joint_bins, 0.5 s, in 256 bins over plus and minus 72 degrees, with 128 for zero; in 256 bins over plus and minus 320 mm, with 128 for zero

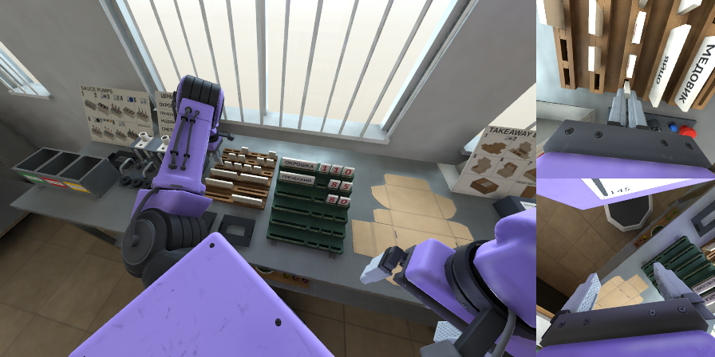R joints 128 40 96 131 95 114 -124, 258 -74 381, 0 0 -100, 0 100 0, 94. L joints 119 34 -40 72 44 -55 67, 395 662 73, 0 0 -100, -86 -51 0, 7. Torso joints 784. Base. Head 43 51. Camera 106 53 694, 46 43 -78, 68 -73 0

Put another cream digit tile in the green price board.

128 128 128 128 128 128 128 255 166 104 122 177 111 141 81 0 128 128 128 128 128 128
